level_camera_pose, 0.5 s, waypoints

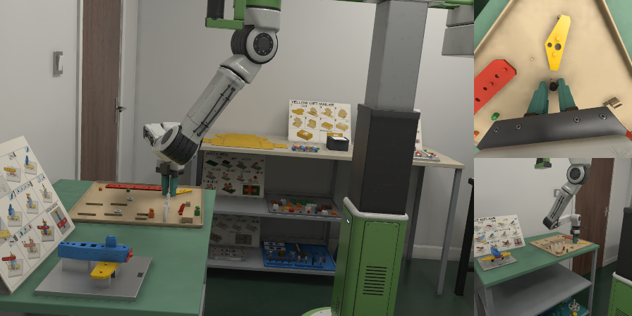R -213 510 1819, 0 100 0, 90 0 -44, 23. Base. Camera 528, 1 20 98, 100 -7 0
R447627705500600500590500456023 B500500500

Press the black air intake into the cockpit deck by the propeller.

R447627705500600500590500456000
